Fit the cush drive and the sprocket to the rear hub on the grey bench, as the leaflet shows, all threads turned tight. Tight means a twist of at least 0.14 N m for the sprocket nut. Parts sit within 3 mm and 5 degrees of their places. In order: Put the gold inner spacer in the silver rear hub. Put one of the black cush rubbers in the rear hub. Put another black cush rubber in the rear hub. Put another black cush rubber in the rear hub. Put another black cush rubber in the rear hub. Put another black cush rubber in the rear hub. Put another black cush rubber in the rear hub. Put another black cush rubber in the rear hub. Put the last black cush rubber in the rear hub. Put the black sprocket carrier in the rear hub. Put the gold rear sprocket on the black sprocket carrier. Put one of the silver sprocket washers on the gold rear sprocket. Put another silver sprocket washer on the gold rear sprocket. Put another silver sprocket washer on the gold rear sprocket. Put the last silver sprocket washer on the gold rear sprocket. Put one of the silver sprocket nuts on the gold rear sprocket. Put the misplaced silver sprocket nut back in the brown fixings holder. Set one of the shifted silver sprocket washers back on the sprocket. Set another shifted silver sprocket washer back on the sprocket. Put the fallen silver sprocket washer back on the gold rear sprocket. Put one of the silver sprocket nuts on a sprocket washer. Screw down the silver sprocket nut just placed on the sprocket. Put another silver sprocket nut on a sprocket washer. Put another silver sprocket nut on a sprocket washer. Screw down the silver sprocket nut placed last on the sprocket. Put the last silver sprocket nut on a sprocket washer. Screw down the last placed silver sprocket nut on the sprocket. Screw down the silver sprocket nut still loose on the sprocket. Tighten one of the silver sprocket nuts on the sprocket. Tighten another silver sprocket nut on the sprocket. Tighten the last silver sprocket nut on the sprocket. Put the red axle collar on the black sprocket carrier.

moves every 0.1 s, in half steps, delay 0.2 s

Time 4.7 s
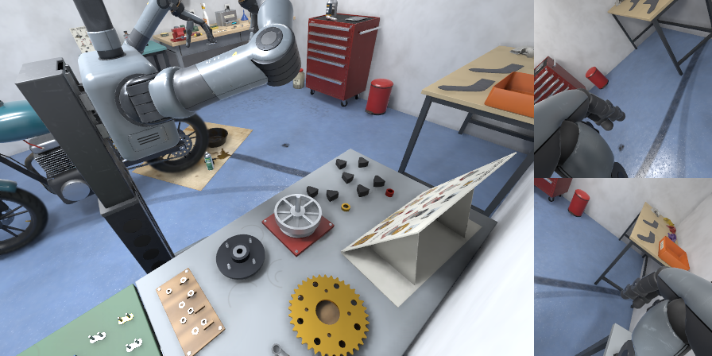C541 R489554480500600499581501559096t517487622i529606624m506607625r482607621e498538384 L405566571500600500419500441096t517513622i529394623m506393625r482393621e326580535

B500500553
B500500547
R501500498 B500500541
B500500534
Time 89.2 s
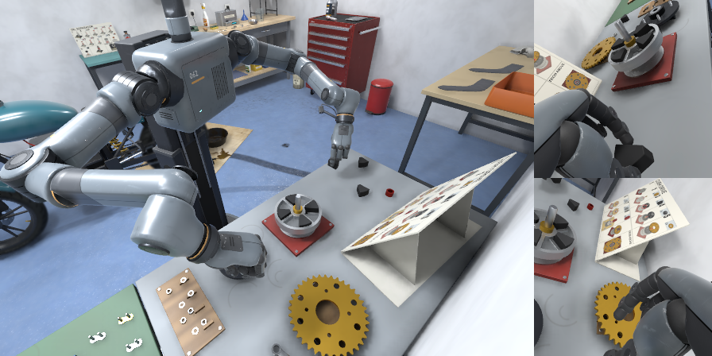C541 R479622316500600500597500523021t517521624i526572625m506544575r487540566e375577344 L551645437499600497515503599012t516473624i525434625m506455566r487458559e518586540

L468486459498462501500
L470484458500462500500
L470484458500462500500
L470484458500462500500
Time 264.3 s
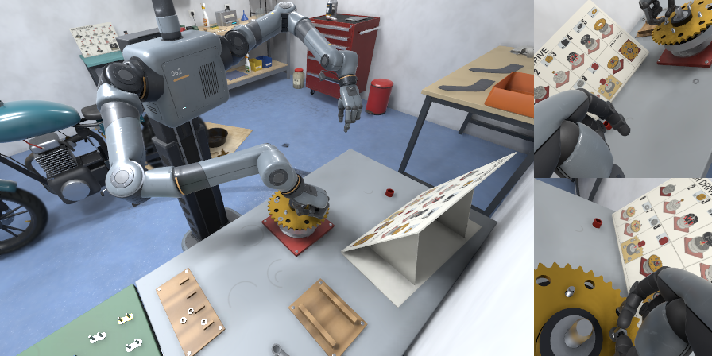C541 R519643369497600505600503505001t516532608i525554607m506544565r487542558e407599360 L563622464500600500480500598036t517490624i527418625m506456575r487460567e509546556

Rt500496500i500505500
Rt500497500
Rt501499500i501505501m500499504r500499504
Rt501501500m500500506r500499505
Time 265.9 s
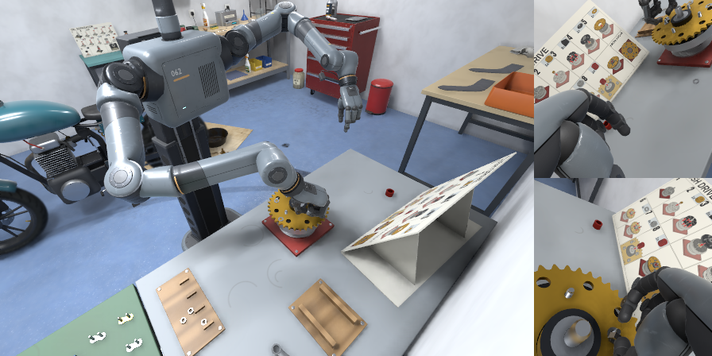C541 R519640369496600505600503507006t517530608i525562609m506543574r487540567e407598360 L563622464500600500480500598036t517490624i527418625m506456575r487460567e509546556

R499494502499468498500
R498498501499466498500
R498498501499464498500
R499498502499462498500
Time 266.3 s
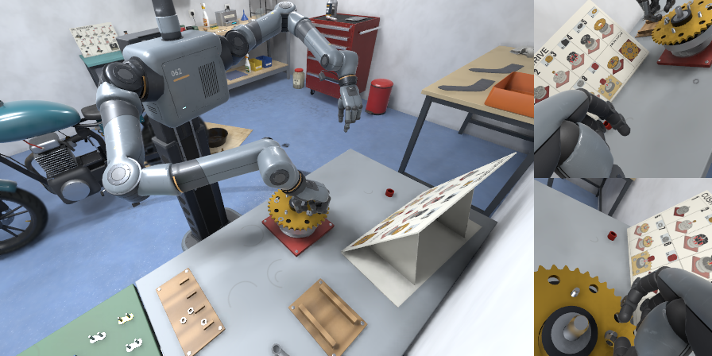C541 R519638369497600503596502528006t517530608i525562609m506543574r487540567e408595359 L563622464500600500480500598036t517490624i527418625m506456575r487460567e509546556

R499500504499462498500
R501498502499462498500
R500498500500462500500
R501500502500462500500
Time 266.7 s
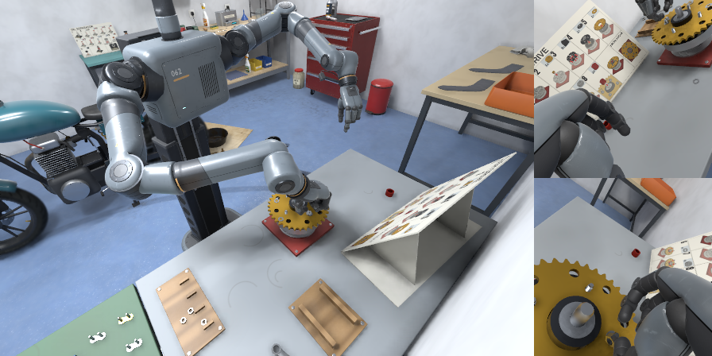C541 R518638370498600502586501551006t517530608i525562609m506543574r487540567e411594358 L563622464500600500480500598036t517490624i527418625m506456575r487460567e509546556

R499500502499464498500
R499498502498464499500
R499500502498462499500
R499500502499462498500
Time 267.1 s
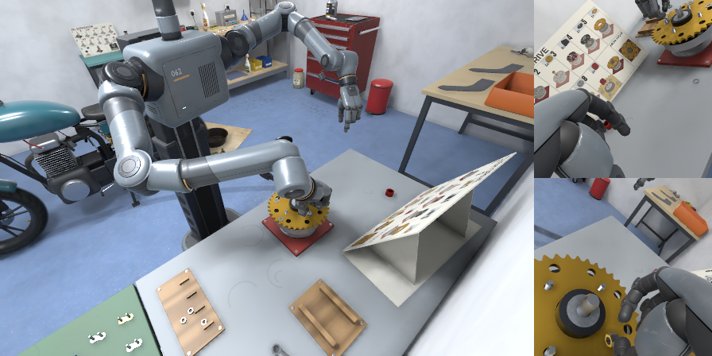C541 R518638370498600501566500575006t517530608i525562609m506543574r487540567e418591360 L563622464500600500480500598036t517490624i527418625m506456575r487460567e509546556

R499500502499468498500
R500498500499474498500
R500500500500482500500
R500500500500492500500
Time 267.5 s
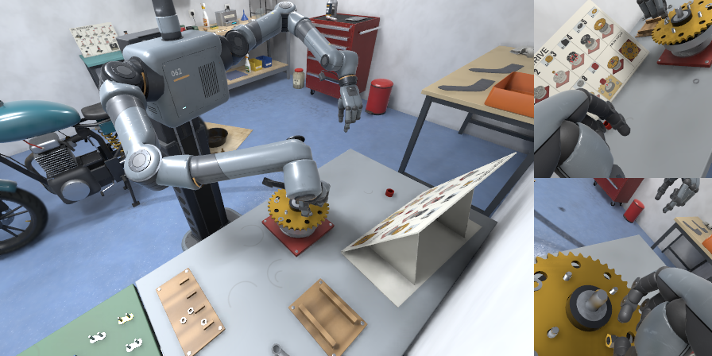C541 R518638371500600500547500588006t517530608i525562609m506543574r487540567e422589361 L563622464500600500480500598036t517490624i527418625m506456575r487460567e509546556

hold
hold
hold
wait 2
R499504498
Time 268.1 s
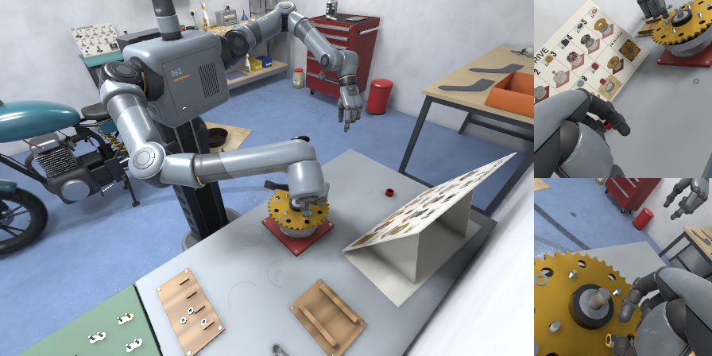C541 R518638370500600500542500591006t517530608i525562609m506543574r487540567e425589362 L563622464500600500480500598036t517490624i527418625m506456575r487460567e509546556

R499508496500502500500
R499510496
R498510499500502500500
R498510501
R500510500
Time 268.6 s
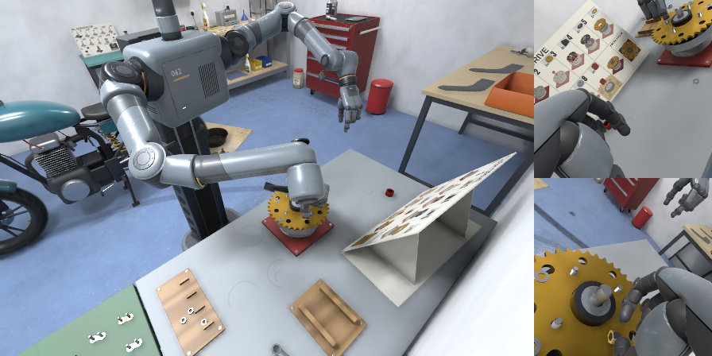C541 R518640370500600500542500591006t517530608i525562609m506543574r487540567e425589363 L563622464500600500480500598036t517490624i527418625m506456575r487460567e509546556

R500508500
R500508500
R500508500
hold
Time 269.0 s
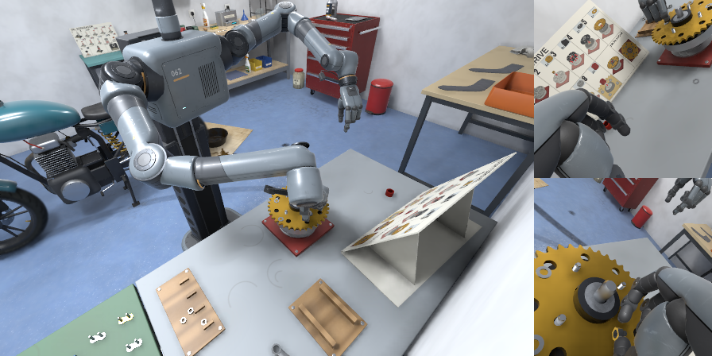C541 R518642370500600500543500590006t517530608i525562609m506543574r487540567e425590363 L563622464500600500480500598036t517490624i527418625m506456575r487460567e509546556

hold
hold
Rt500504500i499496500
Ri499495500
Rt500504500
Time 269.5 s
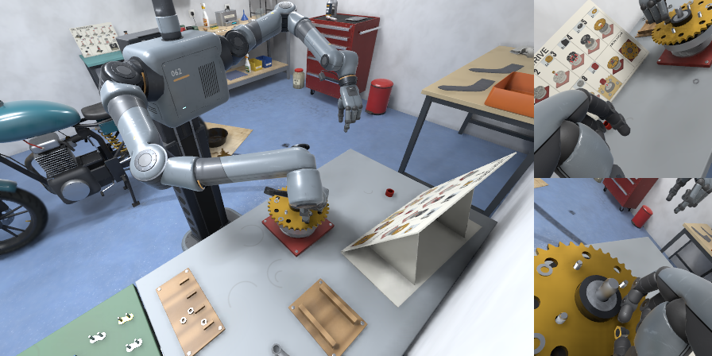C541 R518643370500600500543500590006t517530608i525562609m506543574r487540567e425590363 L563622464500600500480500598036t517490624i527418625m506456575r487460567e509546556

Rt500503500i499495500
Rt501500499i500498499
Rt501502498i500497498m500500497r500500497
hold
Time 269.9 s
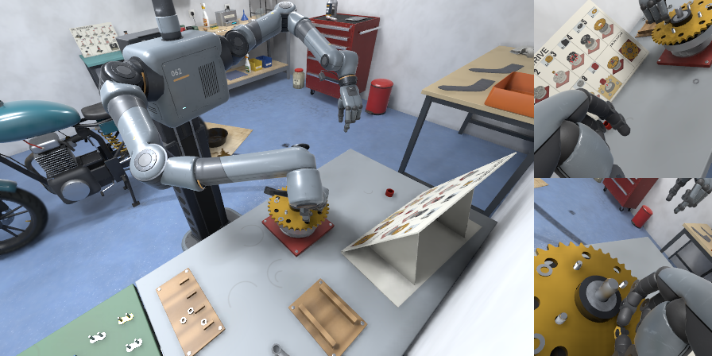C541 R518643370500600500543500590002t517533609i525558610m506543574r487540567e425590363 L563622464500600500480500598036t517490624i527418625m506456575r487460567e509546556

Rt501505498i500496498m500500497r500500497
Rm500500497r500500497
R500500500m500500497r500500497
Rm500500497
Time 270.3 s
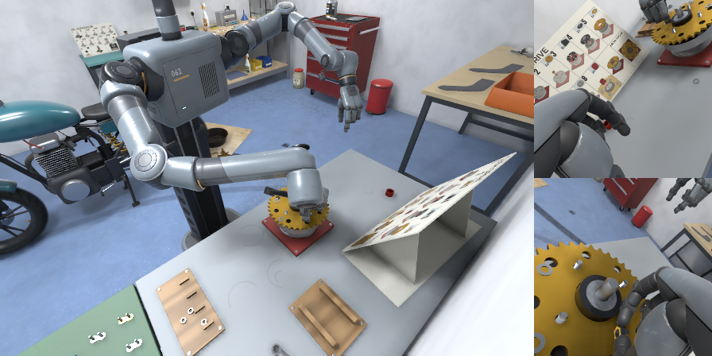C541 R518643370500600500543500590002t517532608i525558609m506544571r487540564e425590363 L563622464500600500480500598036t517490624i527418625m506456575r487460567e509546556

hold
R500498500m500501498r500501499
R498492501
R498482499
R498472499
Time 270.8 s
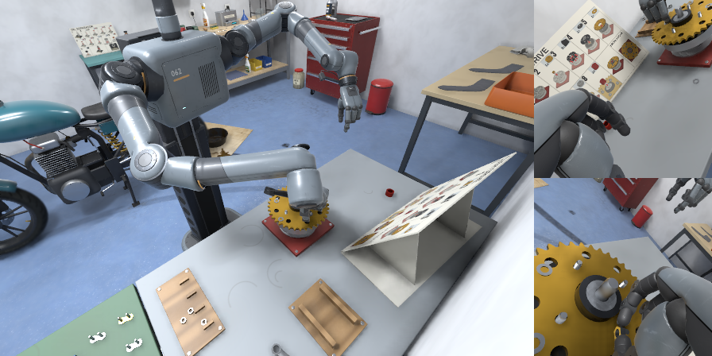C541 R518643370500600500543500590002t517532608i525558609m506544568r487540561e425590363 L563622464500600500480500598036t517490624i527418625m506456575r487460567e509546556

R498456501500502500500
R493438498498504501500e487476481
R481438491496510499500
R459468480491520496500
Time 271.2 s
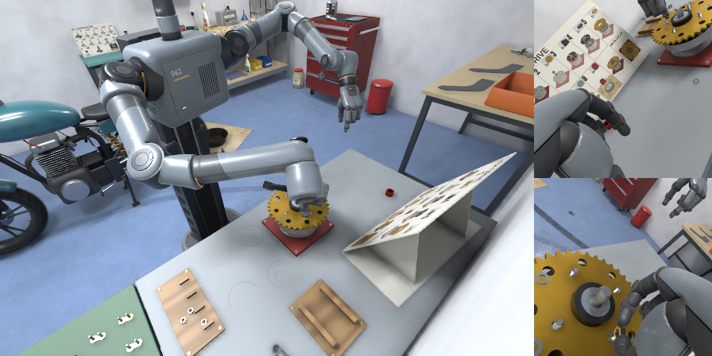C541 R518637370500600500543500590003t517532608i525558609m506545567r487541560e424589362 L563622464500600500480500598036t517490624i527418625m506456575r487460567e509546556

R443496472488530493500
R437512467487534491500
R437516467488534493500
R438518471486534493500
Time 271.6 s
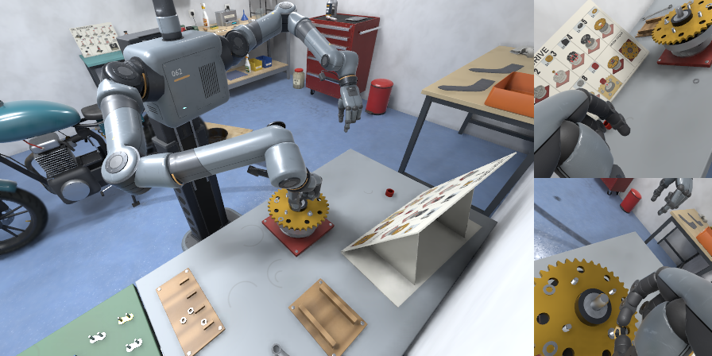C541 R510629366502600493556504583003t517532608i525558609m506545567r487541560e410587355 L563622464500600500480500598036t517490624i527418625m506456575r487460567e509547556

R440520470486532493500
R442520470486532493500
R440520468486534493500
R438520469486534493500
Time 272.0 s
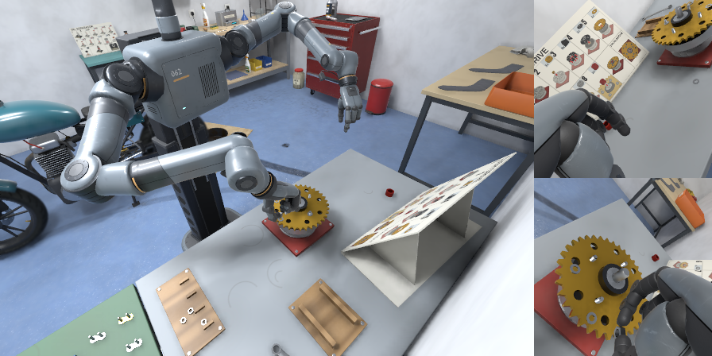C541 R497633358505598482576508565003t517532608i525558609m506545567r487541560e390589352 L563622464500600500480500598036t517490624i527418625m506456575r487460567e509547556

R440518468486532493500
R440518468486532493500
R440520470486534493500
R442520470486534493500
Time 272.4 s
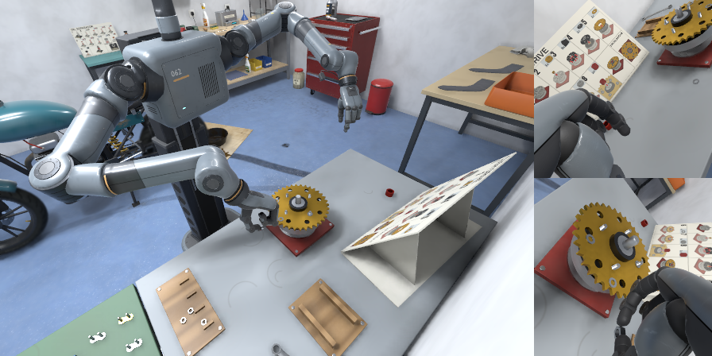C541 R483637351504595470590510543003t517532608i525558609m506545567r487541560e372588354 L563622464500600500480500598036t517490624i527418625m506456575r487460567e509547556

R442520468485532491500
R442520468485532491500
R440520468486534493500
R440520468484534494500
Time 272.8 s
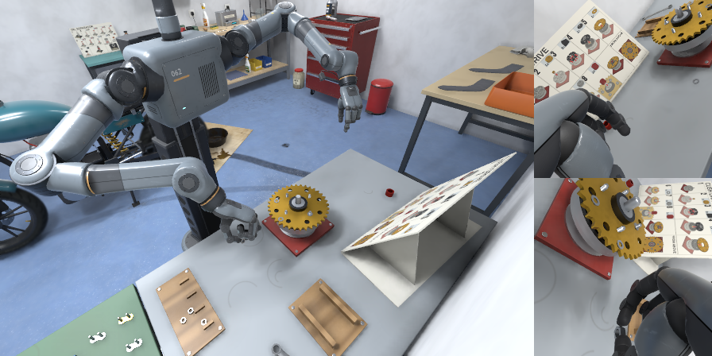C541 R470641344501592460598507518003t517532608i525558609m506545567r487541560e358588359 L563622464500600500480500598036t517490624i527418625m506456575r487460567e509547556

R442520468484534494500
R442518468486534493500
R442520468486534493500
R442520468484534494500
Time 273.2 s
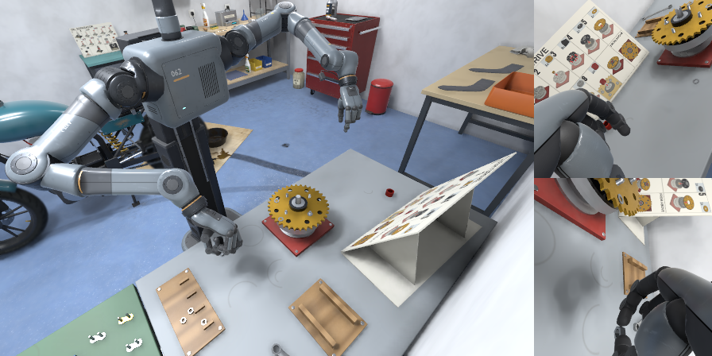C541 R456645335493586450599501488003t517532608i525558609m506545567r487541560e345592369 L563622464500600500480500598036t517490624i527418625m506456575r487460567e509547556

R442520468484534494500
R441520466486534493500
R442520468486532493500
R442518468484532494500e487524537
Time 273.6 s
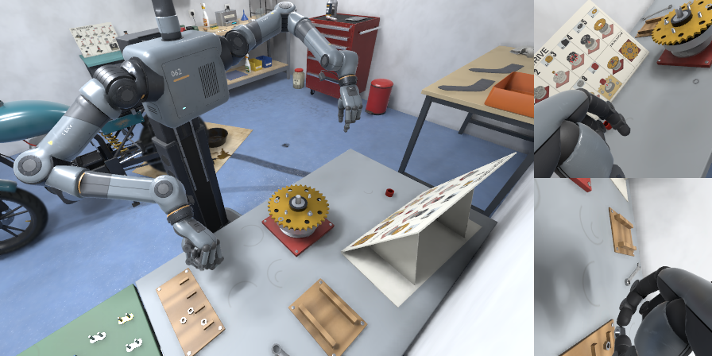C541 R444649329485582445594495466003t517532608i525558609m506545567r487541560e341597376 L563622464500600500480500598036t517490624i527418625m506456575r487460567e509547556

R444522467484534494500e492524533
R446530469486532493500
R454538475488526495500
R473540484493516498500
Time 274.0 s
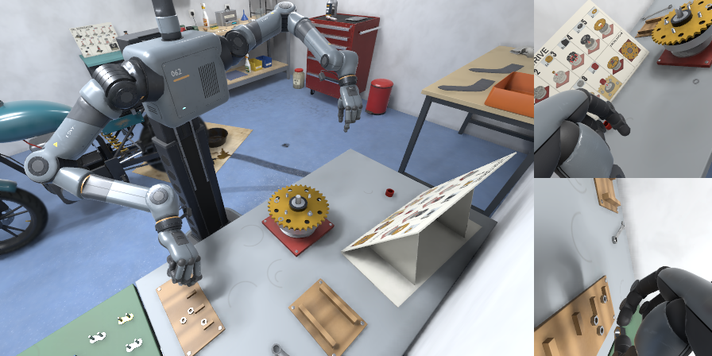C541 R429654321473576441580484443003t517532608i525558609m506545567r487541560e337604386 L563622464500600500480500598036t517490624i527418625m506456575r487460567e509546556

R490536494
R499518498
hold
R500500500t500504498r500501499
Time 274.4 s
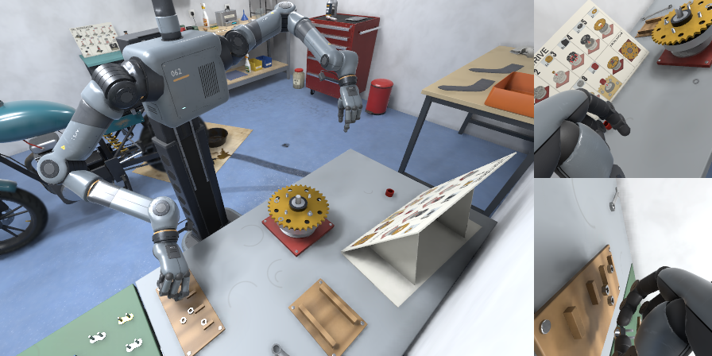C541 R424661318469574441574480436003t517532608i525558609m506545567r487541560e338608389 L563622464500600500480500598036t517490624i527418625m506456575r487460567e509547556

hold
hold
R500504500
R500508500
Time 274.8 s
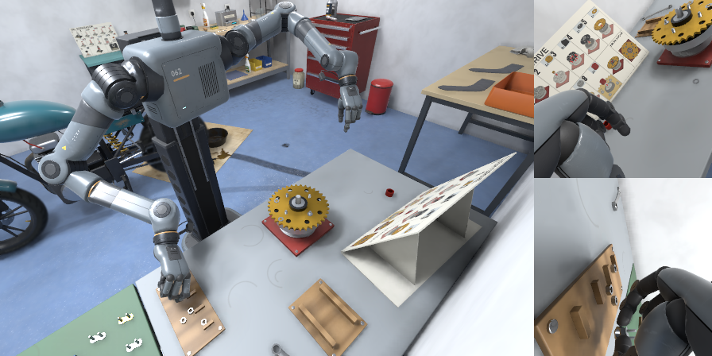C541 R424662318469574441574480436002t516532608i525558609m506545567r487542559e339608389 L563622464500600500480500598036t517490624i527418625m506456575r487460567e509547556

R500510500
R500510500
R500510500
R500510500
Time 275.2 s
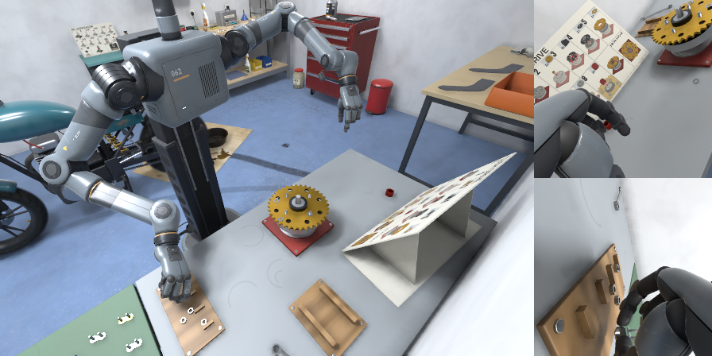C541 R424664318469574441574480436002t516532608i525558609m506545567r487542559e339609389 L563622464500600500480500598036t517490624i527418625m506456575r487460567e509547556

R500510500
R500508500
hold
R500500500
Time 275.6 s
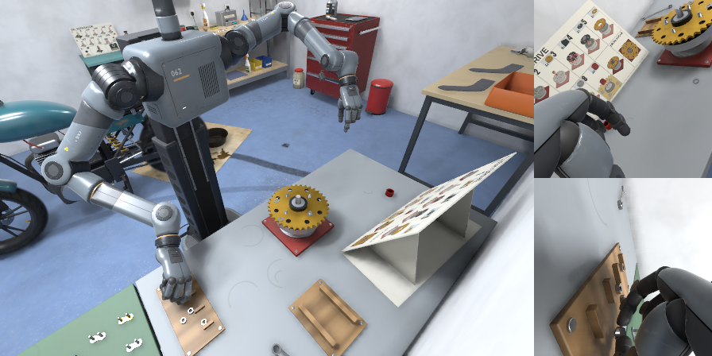C541 R424666318469574441574480436002t516532608i525558609m506545567r487542559e340609390 L563622464500600500480500598036t517490624i527418625m506456575r487460567e509547556

hold
hold
hold
hold
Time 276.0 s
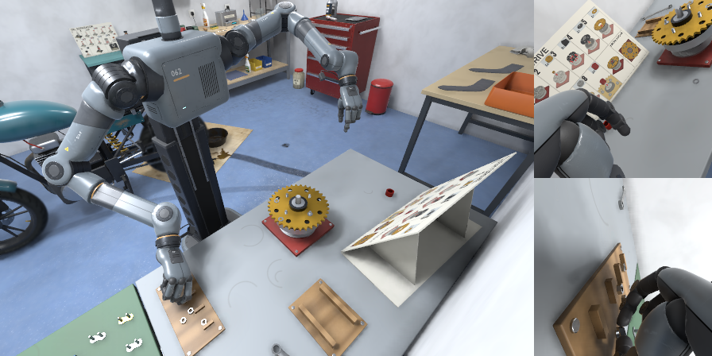C541 R424666318469574441574480436002t516532608i525558609m506545567r487542559e340609390 L563622464500600500480500598036t517490624i527418625m506456575r487460567e509547556

hold
Rt501503499i500497499
R498500501t500501500i500499500
Rt500499500i500501500
Rt500498500i500502500
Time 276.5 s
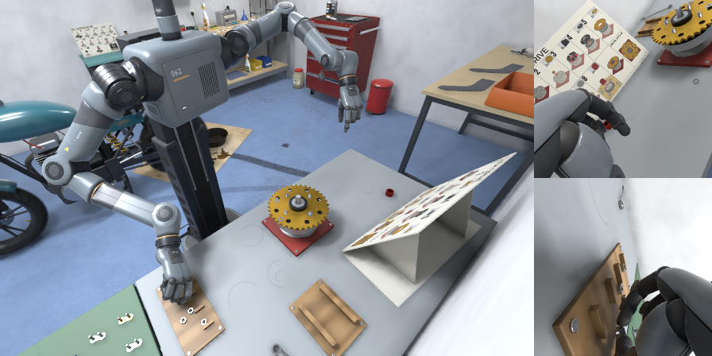C541 R424666318469574441574480436002t516532608i525558609m506545567r487542559e340609390 L563622464500600500480500598036t517490624i527418625m506456575r487460567e509547556

Rt500497500i500503500
Rt501496500i501506500m500499503r500499503
Rt501498500m500499505r500499505
Ri500503500m500500506r500499505
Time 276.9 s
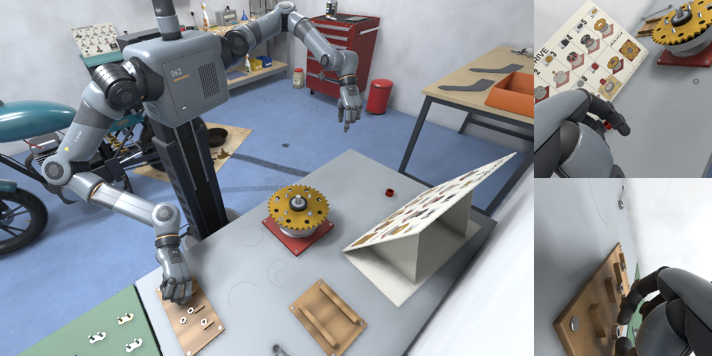C541 R424666318469574441574480436005t516530608i525560609m506545567r487542559e340609390 L563622464500600500480500598036t517490624i527418625m506456575r487460567e509547556

Rm500500505r500499504
Rr500499503
hold
Rm500500501
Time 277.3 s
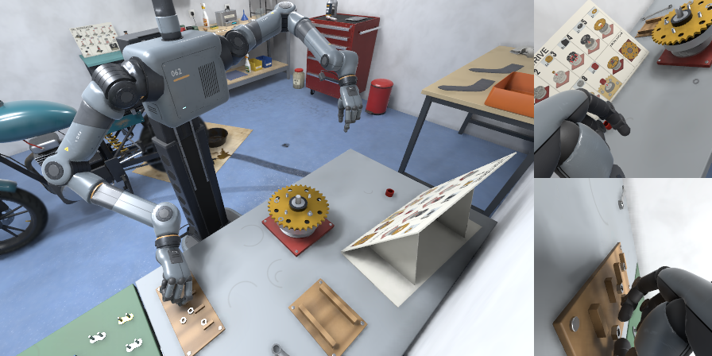C541 R424666318469574441574480436009t517529608i525564609m506544574r487540566e340609390 L563622464500600500480500598036t517490624i527418625m506456575r487460567e509547556

hold
R500492500t500499500i500501500
R502474501
R510454506501502498500
R527438518505504495500
R547436529510508491500
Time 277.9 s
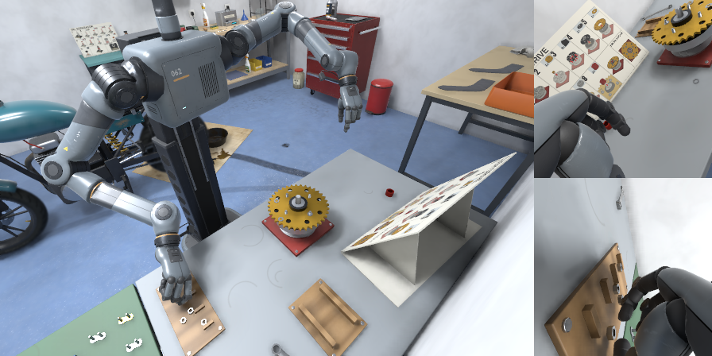C541 R424663318469574441574480436009t517528608i526564609m506544575r487540566e339609390 L563622464500600500480500598036t517490624i527418625m506456575r487460567e509547556

R565450541515510488500e542528485
R577464548517510487500e559538487
R579470549517510487500e570544492
R580470551519512485500e577544494
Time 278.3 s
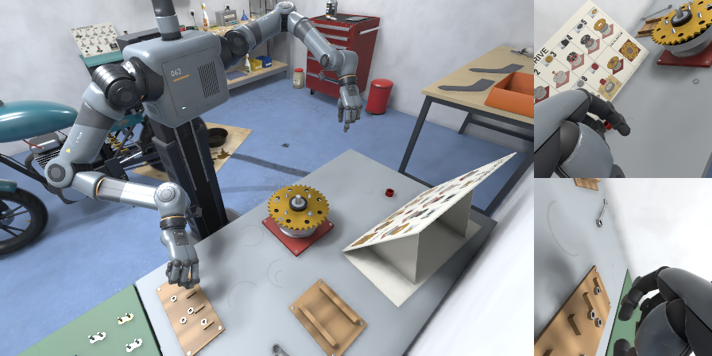C541 R434651324471581448569480431010t517528608i526565609m506544575r487540566e344612388 L563622464500600500480500598036t517490624i527418625m506456575r487460567e509547556

R578472552519512485500e581540495
R580470551519512485500
R579470549519510485500
R579472549519510487500
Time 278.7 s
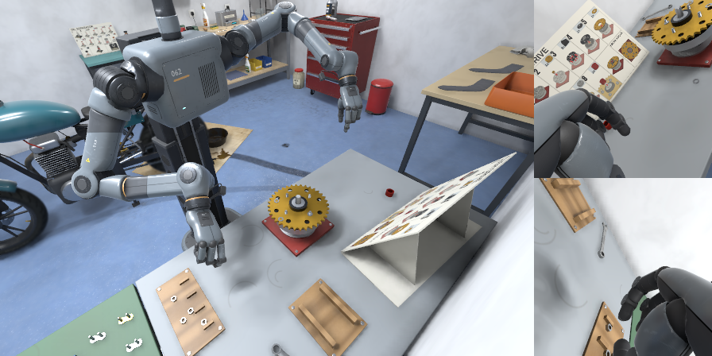C541 R453644337477590464560484422010t517528608i526565609m506544575r487540566e365623386 L563622464500600500480500598036t517490624i527418625m506456575r487460567e509547556

R577474550519512487500
R577472548517512485500
R577472550517510485500
R577472550519510485500e584500513
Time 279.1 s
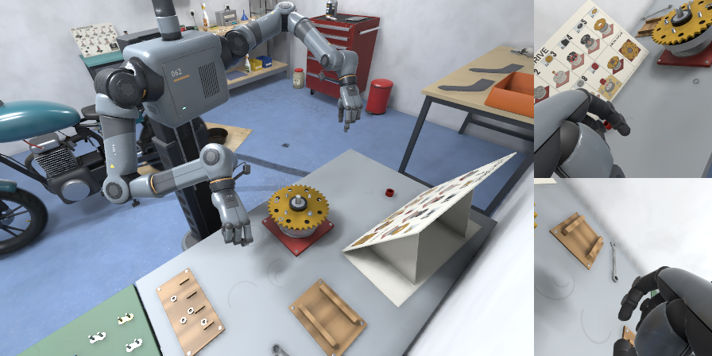C541 R471638348485597479551489415010t517528608i526565609m506544575r487540566e385628388 L563622464500600500480500598036t517490624i527418625m506456575r487460567e509547556

R579472549519512485500e582496513
R574484547517510485500
R560516540515508488500
R545540529510506491500
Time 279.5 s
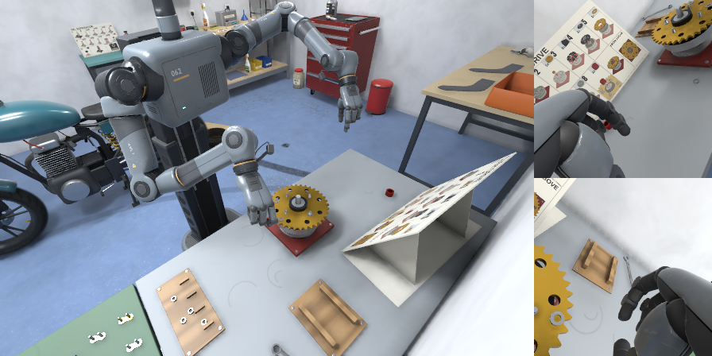C541 R486633359494599491544495410010t517528608i526565609m506544575r487540566e399628391 L563622464500600500480500598036t517490624i527418625m506456575r487460567e509546556

R522546513505504495500
R505538503
R498520501
hold
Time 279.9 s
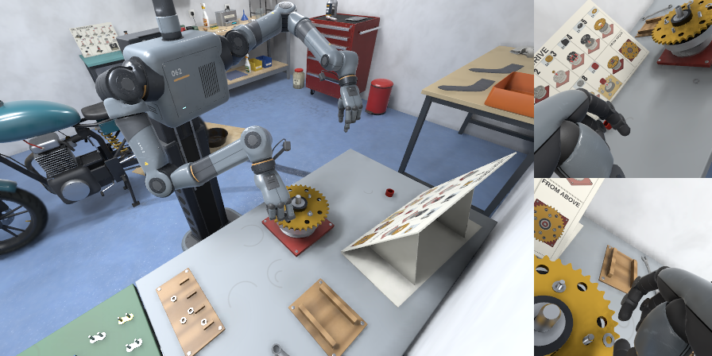C541 R497639365500600500539500408010t517528608i526565609m506544575r487540566e405628396 L563622464500600500480500598036t517490624i527418625m506456575r487460567e509546556

hold
hold
R499502498
R499508498
